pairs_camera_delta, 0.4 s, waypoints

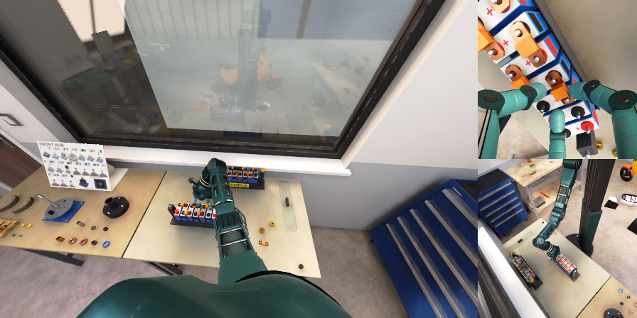R -162 231 799, -1 78 62, 92 -23 32, 31, tips 0 -23 152, 21 12 152, -21 12 153. Base. Head 34 46. Camera 1731, 0 -70 -72

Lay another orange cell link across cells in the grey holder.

position x=+59 y=-25 z=-7 rotation rx=+4.0 ry=+4.8 rz=+7.2 grip=+4 thumb thumb_x=+0 thumb_y=-3 thumb_z=+0 index index_x=+2 index_y=+1 index_z=+0 middle middle_x=-1 middle_y=+1 middle_z=-1 | base forward=+0 left=+0 turn_left=+0.0
